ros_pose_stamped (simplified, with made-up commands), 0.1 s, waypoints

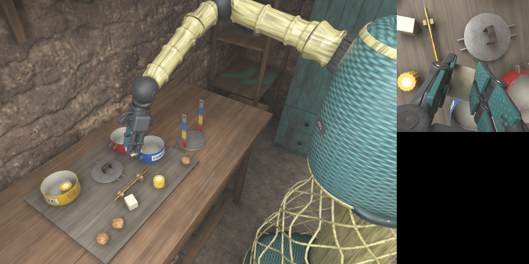R 798 -85 149, 25 18 -95, 55 -84 -1, 29. Base. Camera 534 633 824, 2 -77 -63, -100 -6 4
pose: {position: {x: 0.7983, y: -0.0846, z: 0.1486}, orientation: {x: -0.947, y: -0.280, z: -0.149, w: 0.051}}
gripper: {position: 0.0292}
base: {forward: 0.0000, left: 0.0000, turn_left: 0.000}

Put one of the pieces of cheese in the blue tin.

pose: {position: {x: 0.7658, y: -0.1545, z: 0.1350}, orientation: {x: -0.955, y: -0.263, z: -0.130, w: 0.044}}
gripper: {position: 0.0259}
base: {forward: 0.0005, left: 0.0000, turn_left: 0.000}
